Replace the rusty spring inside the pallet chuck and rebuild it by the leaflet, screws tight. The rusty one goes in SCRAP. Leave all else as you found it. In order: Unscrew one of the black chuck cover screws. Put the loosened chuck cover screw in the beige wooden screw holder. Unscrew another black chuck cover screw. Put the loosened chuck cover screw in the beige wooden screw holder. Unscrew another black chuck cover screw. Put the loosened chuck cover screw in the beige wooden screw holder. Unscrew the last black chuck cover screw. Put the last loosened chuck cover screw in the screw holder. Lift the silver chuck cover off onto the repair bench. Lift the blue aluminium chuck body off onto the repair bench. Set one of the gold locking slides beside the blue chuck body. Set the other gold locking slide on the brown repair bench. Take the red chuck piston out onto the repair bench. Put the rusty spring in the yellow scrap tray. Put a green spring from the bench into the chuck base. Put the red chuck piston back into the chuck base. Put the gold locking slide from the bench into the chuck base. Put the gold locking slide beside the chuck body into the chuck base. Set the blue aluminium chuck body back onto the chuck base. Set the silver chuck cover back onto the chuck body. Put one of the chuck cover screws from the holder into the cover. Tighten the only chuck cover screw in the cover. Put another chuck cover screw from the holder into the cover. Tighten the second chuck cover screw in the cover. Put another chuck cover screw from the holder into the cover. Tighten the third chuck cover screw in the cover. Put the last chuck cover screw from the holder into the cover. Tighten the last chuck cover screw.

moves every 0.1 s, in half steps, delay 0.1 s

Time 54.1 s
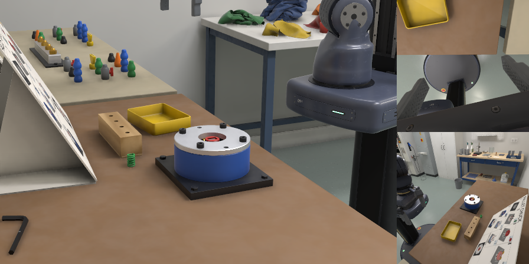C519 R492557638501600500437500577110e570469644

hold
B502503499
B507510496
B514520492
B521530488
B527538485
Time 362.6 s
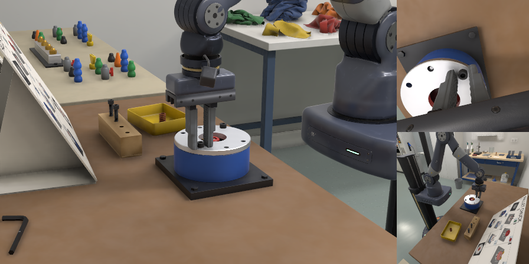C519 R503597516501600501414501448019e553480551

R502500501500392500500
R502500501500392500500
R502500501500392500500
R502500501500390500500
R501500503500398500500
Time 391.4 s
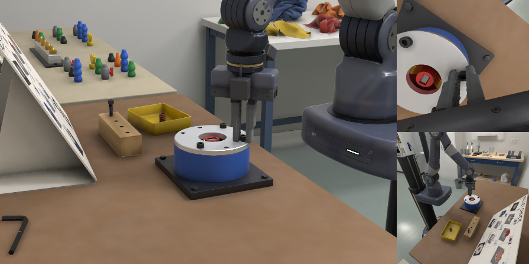C519 R523597524501600501592500461012e564473557

R502498501500434500500
R500498500500398500500
R499500502500390500500
R499500502500390500500
R499500502500392500500
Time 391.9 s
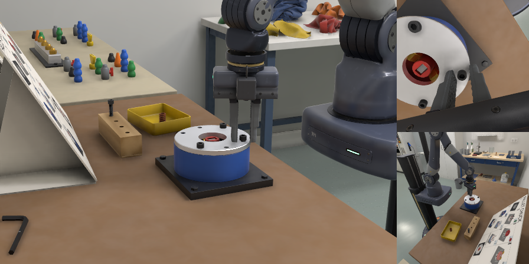C519 R523597524501600501600499509019e564473557

R500498500500390500500
R501498503501392498500
R501498503501390498500
R499500502498392499500
R500500500498392499500
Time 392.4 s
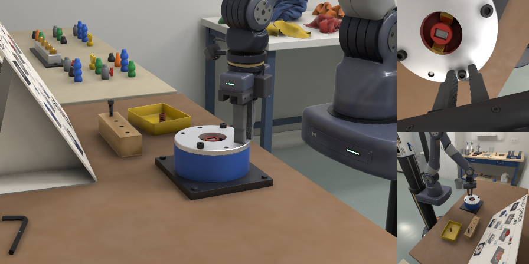C519 R523597524501600502543498590019e564473557

R502500501500390500500
R501500503500392500500
R499498502500390500500
R499498502500392500500
R500500500500392500500
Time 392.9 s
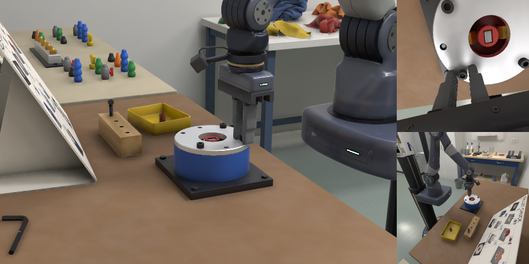C519 R523597524501600501443500582019e564473557

R502500501500392500500
R501498503500390500500
R499498502500392500500
R499500502500392500500
R499500502500390500500
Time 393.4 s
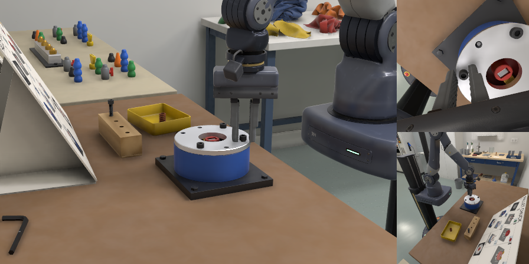C519 R523597524501600501400501493019e565473557

R501500503500392500500
R502498501500390500500
R500498500500390500500
R499500502500392500500
R499500502500390500500
